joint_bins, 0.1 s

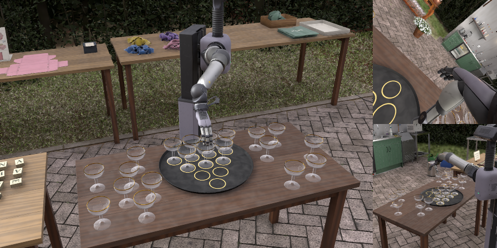R joints 122 52 -77 51 -101 48 127, 260 -760 246, 0 -1 -100, 54 -84 0, 81, tips 13 -21 98, 18 100 97, 3 100 99, -10 100 96. Torso joints 773. Base. Camera 723 -2031 1055, -35 80 -48, 92 39 -3

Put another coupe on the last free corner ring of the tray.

128 128 128 129 128 128 128 255 128 128 128 128 128 128 128 128 128 128 128 128 128 122 119 128
